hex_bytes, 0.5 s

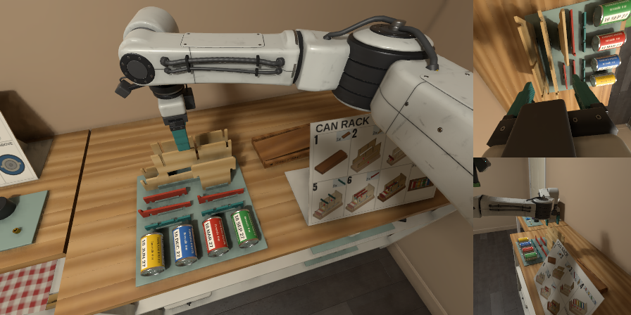R -137 379 375, 0 100 0, 26 0 -96, 77. Base. Camera 605, 0 79 62, 100 0 0

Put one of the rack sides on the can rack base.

8058008A4800800800C32800800800
